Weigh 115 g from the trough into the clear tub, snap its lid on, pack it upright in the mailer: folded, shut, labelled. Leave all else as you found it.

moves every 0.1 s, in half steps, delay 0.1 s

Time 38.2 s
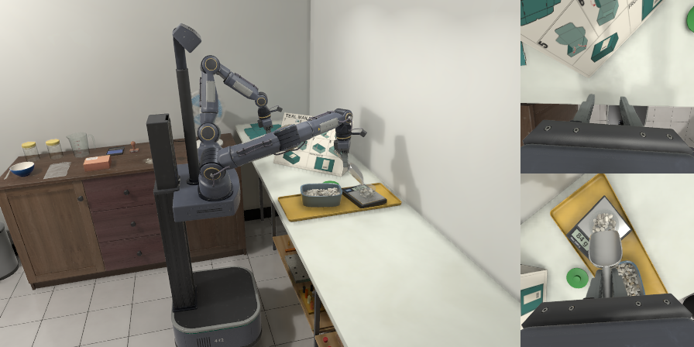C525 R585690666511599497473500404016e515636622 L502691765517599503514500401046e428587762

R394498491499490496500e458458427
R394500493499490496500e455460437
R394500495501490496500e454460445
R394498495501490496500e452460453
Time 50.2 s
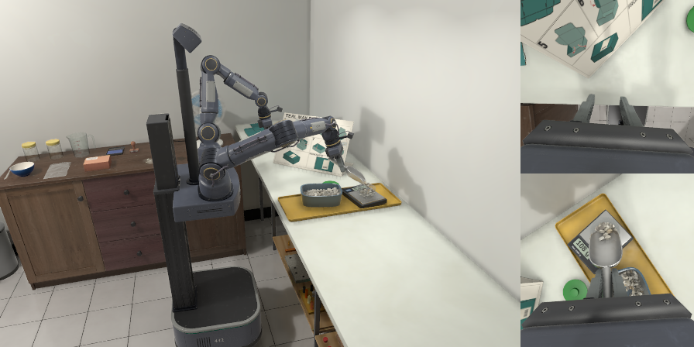C525 R583696667535593489471500404016e511629616 L502691765517599503514500401046e428587762

R492508503497500490500
hold
R500500500500500500500
hold
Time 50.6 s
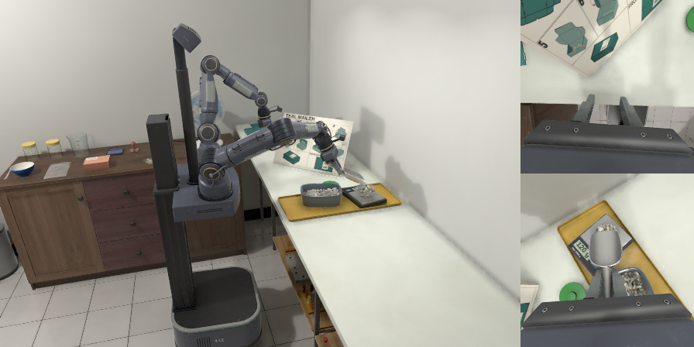C525 R581700668547587486471500404016e509627615 L501691765517599503514500401046e428587762

hold
hold
hold
hold
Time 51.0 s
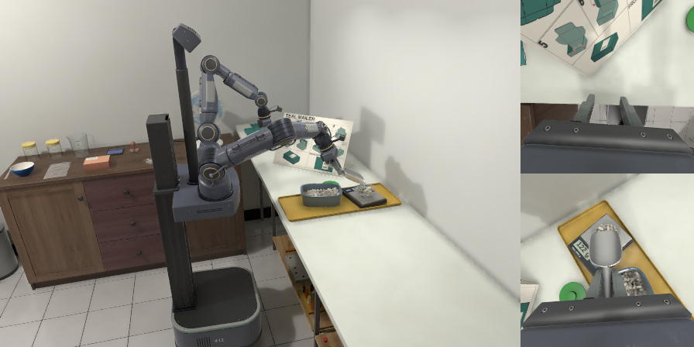C525 R581700668547587486472500404016e509627615 L501691765517598503514500401046e428587762

hold
hold
R509478495505500519500
R515466492509500532500
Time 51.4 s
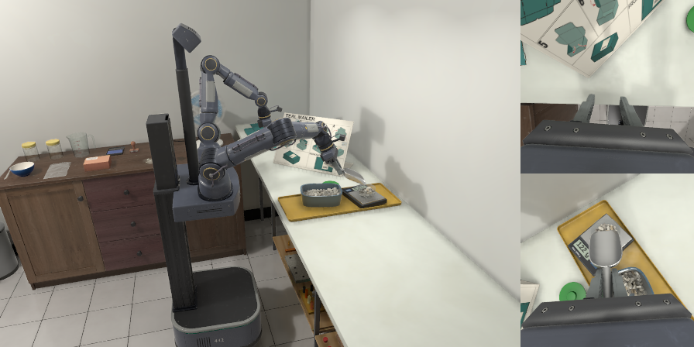C525 R581700668546588486472500404016e509627615 L501691765517598503514500401046e428587762

R502494498501500504500
R481532505489500466500
R477530507489500464500
hold
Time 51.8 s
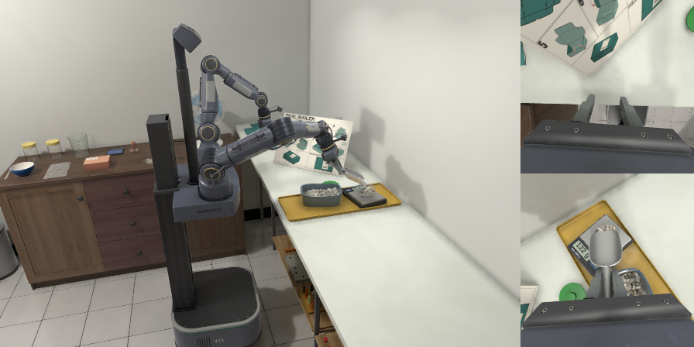C525 R580701668549586485472499404016e509626616 L501691765517599503514500401046e428587762

R498500498
hold
hold
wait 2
R496498499
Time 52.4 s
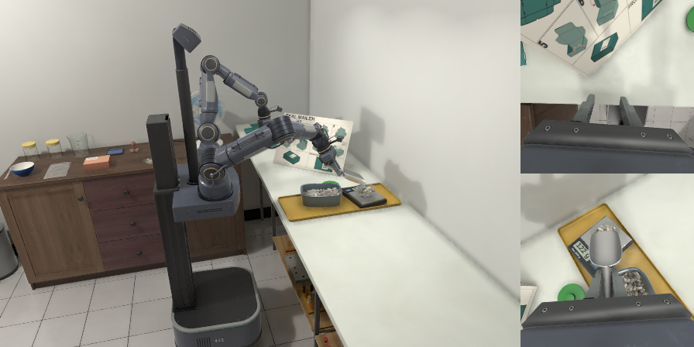C525 R580701668551585484471500404016e509625616 L501691765517598503514500401046e428587762

hold
hold
hold
R513474494507500523500e509518495
R526450490513500548500e519534505
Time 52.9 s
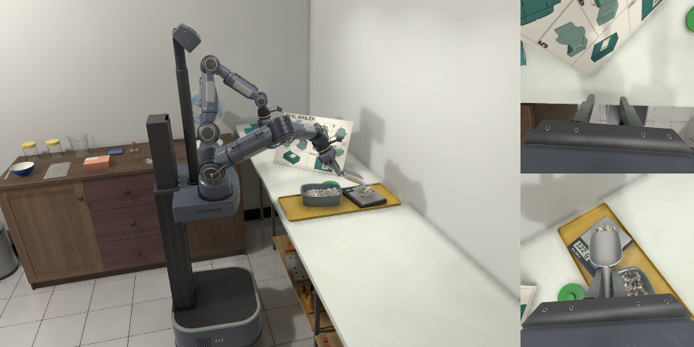C525 R580701668551585484471500404016e509625616 L501691765517598503514500401046e428587762

R513472494508500525500
R485518504495500477500
R473534506489498462500
R481516505495498479500
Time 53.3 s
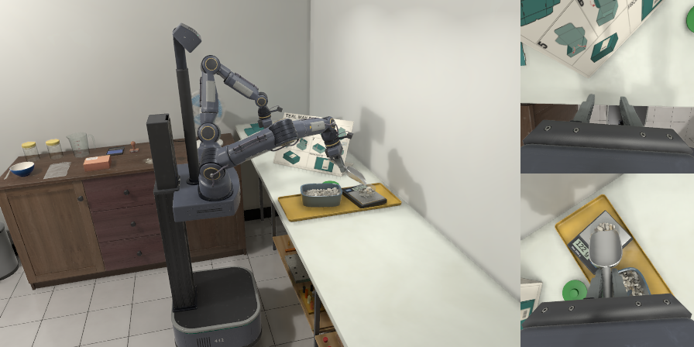C525 R582698667541590487471499404016e510627616 L502691765517599503514500401046e428587762

R496504501
hold
hold
hold
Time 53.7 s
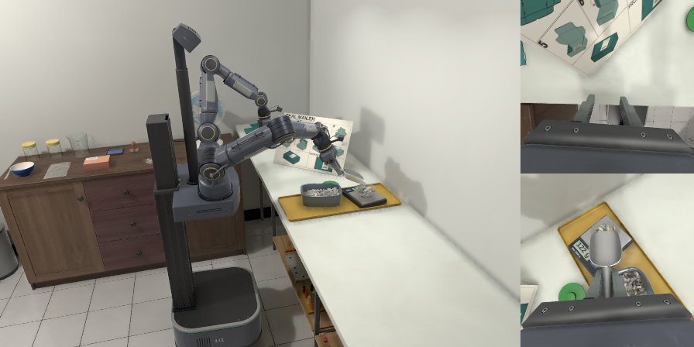C525 R580700668549586485472500404016e509625616 L501691765517599503514500401046e428587762

R511476494507500523500
R526454490513500546500
R517468494510500530500
R489510504496500485500e495494495
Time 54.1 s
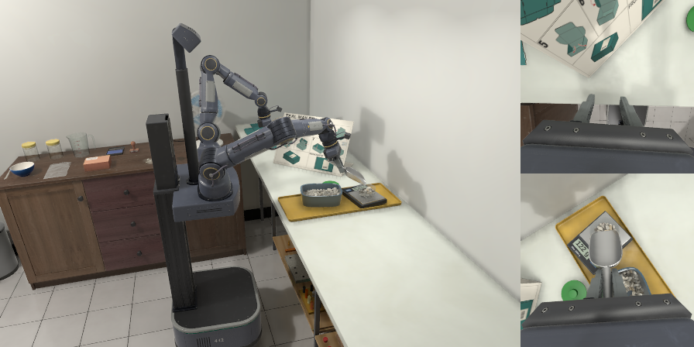C525 R583696667534593489471499404016e510628617 L501691765517598503514500401046e428587762

R473532508487500462500
R477522505492498473500
hold
hold
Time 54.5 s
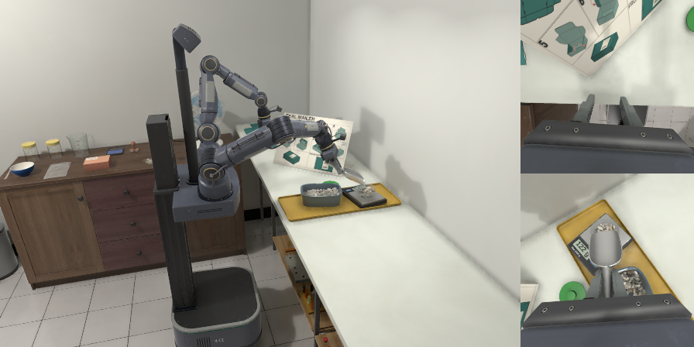C525 R580699668545588486471499404016e509625616 L501691765517598503514500401046e428587762

hold
hold
R452492499501496504500
R408484497504490513500
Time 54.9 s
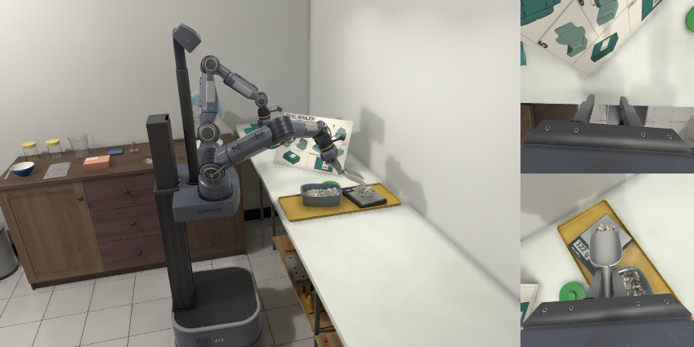C525 R580699668546588486472499404016e509625616 L501691765517598503514500401046e428587762

R387478496504488517500
R389480496504488517500e461466462
R387482498502488516500e461468464
R387482496502488516500e458468468
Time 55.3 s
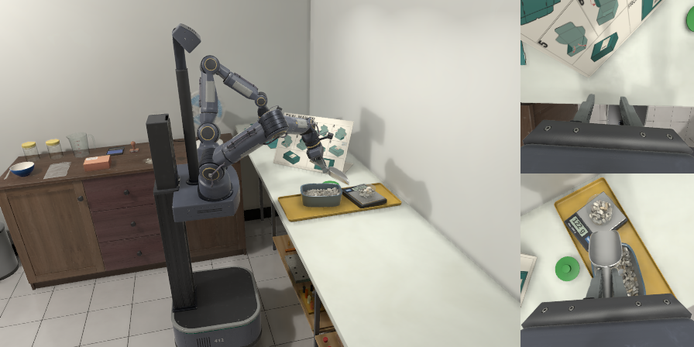C525 R560696668539592492480500402016e500617608 L501691765517598503514500401046e428587762

R385480497503488519500
R385480497503488519500
R385482497503486519500
R397486497503488519500e461478476
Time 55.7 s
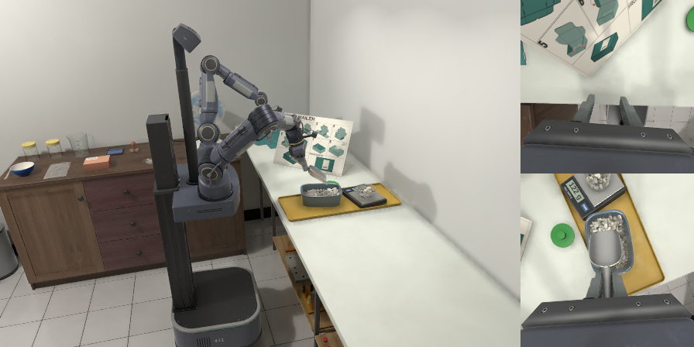C525 R536692667528596496488499401016e491609602 L501691765517599503514500401046e428587762

R448510496502492525500e505514482
R505538497502498529500
R533552499501500522500
R529550498501500510500
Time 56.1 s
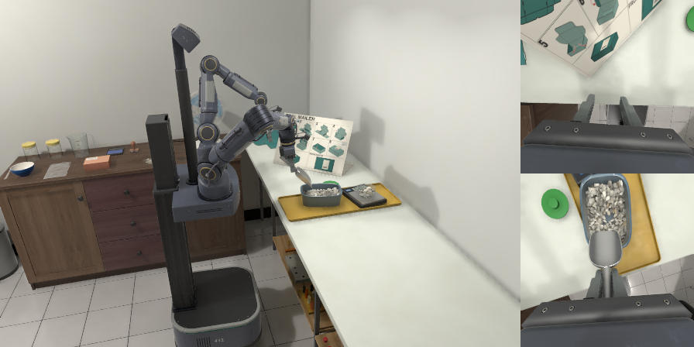C525 R525695666511599499494500400016e490611599 L501691765517598503514500401046e428587762

R520548499500500498500
R516548498501500490500
R521544497498500484500e518518505
R527538498499500478500
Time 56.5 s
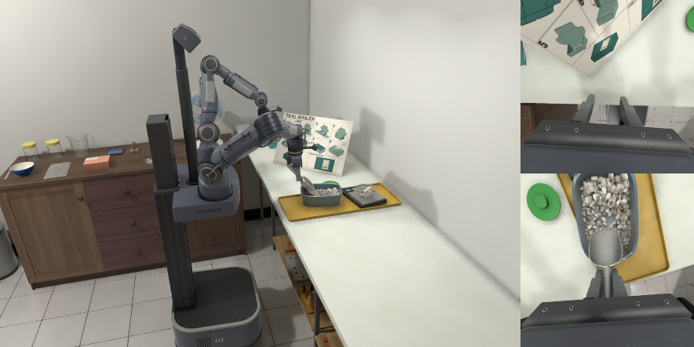C525 R531705666508600499494500400016e497617600 L501691765517598503514500401046e428587762

R533534499498500473500
R537528497498500469500
R535528499499498465500
R533528499499498465500
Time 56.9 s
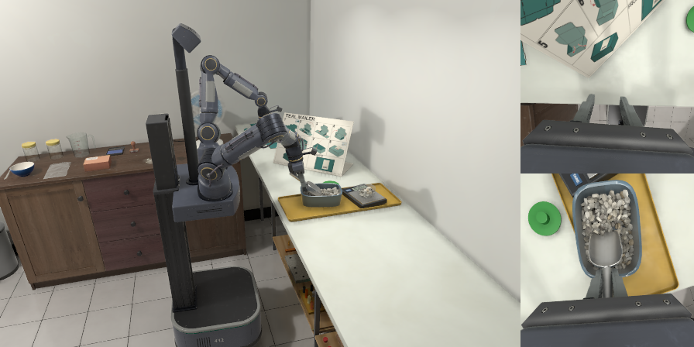C525 R538713665528596497493499400016e499618603 L501691765517598503514500401046e428587762

R526522500499500467500
R520512499498500469500
R512504498499500465500
R506492499500500462500e513514510
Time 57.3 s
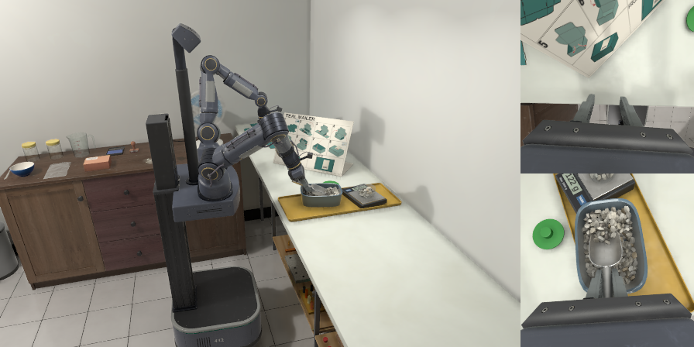C525 R543719665548588496494499400016e502620607 L501691765517598503514500401046e428587762

R500478500498500473500e505504505
R496466499e490484499
R492456499499500506500
R488452498502500516500
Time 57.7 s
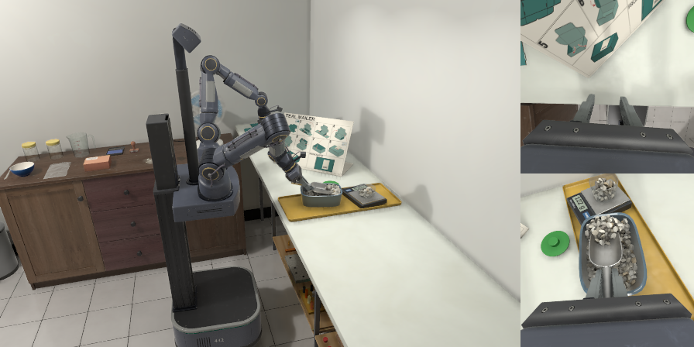C525 R543716665562578496494500400016e503619608 L501691765517598503514500401046e428587762

R486448498501500520500
R486452500501500518500
R492466501500500512500
R496486501
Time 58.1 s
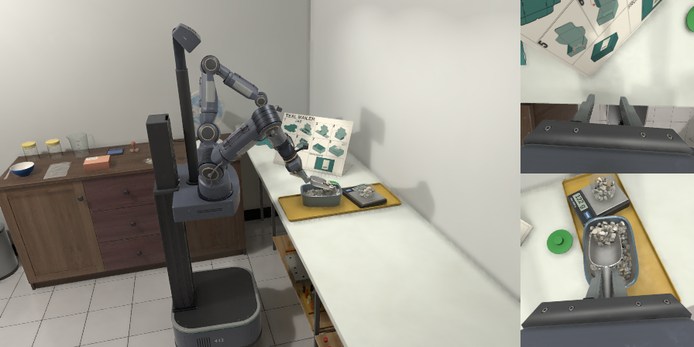C525 R541706665551586497494500400016e494611605 L501691765517598503514500401046e428587762

R498498500
hold
hold
hold
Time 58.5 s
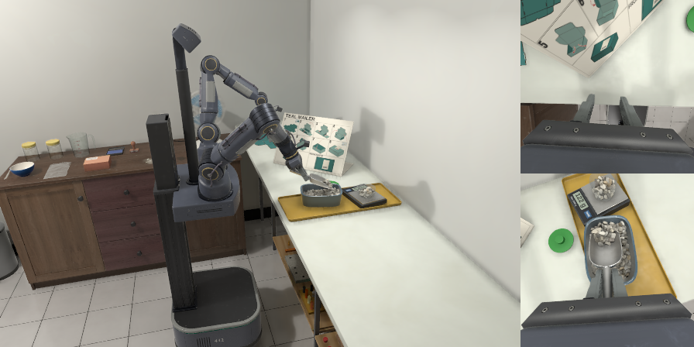C525 R540704666549587497494500400016e493610605 L501691765517599503514500401046e428587762

hold
hold
hold
hold
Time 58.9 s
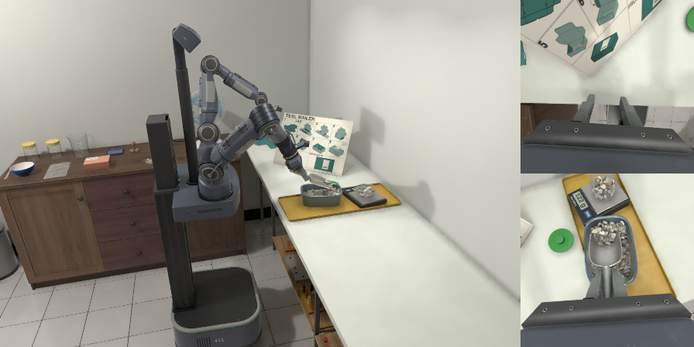C525 R540704665549587497494500400016e493610605 L501691765517598503514500401046e428587762

R497504504498504486500
R497508510496510473500
R494508515495512467500
R494506513494512469500
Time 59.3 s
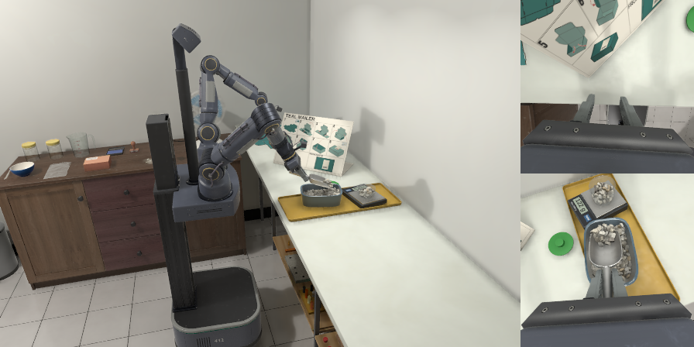C525 R540705666555583494492499400016e495611609 L501691765517598503514500401046e428587762

R494506513495512467500
R494506513495512467500
R492506513495512467500
R492506513494512469500
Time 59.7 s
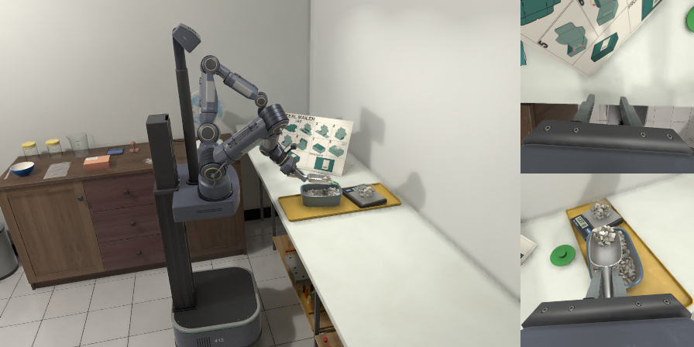C525 R540707669574566485481498402016e504616621 L501691765517598503514500401046e428587762

R492506511494512469500
R496502512494512469500
R524494503
R557486496501502496500
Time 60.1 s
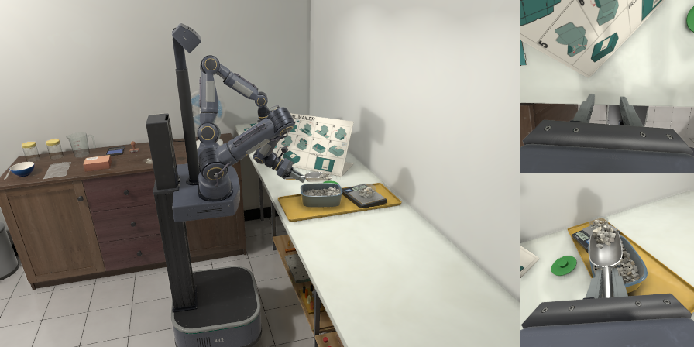C525 R539708672585547476473499404016e510624637 L501691765517598503514500401046e428587762

R589486489501500504500e495490449
R603492489503500507500
R611498488503500508500
R611502488503498508500
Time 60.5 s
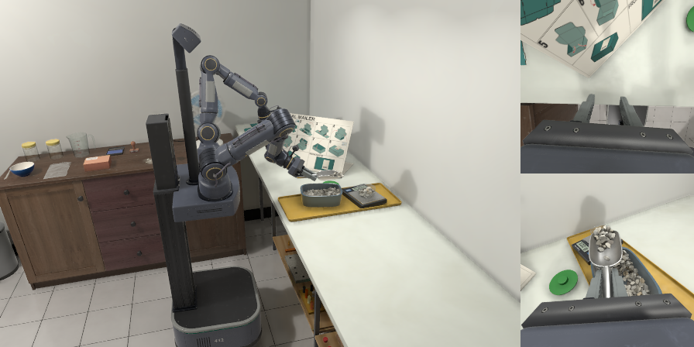C525 R555707671584548475471500404016e510624630 L501691765517598503514500401046e428587762

R595506490503498507500
R576510491503500507500
R543504496504500513500
R514494498505498521500
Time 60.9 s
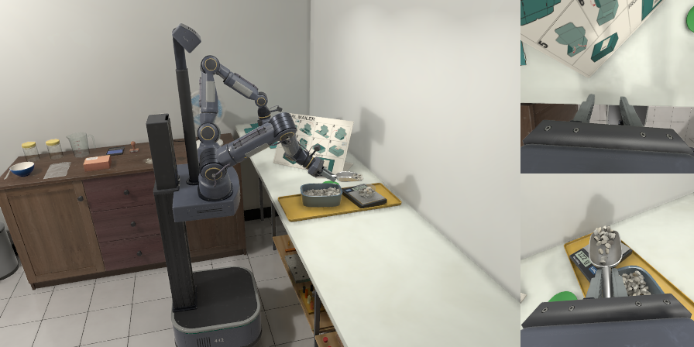C525 R574708669581553476471500404016e511626626 L501691765517598503514500401046e428587762

R500484498508498525500
R500482498508500527500
R502484498508500527500
R500486500509500524500
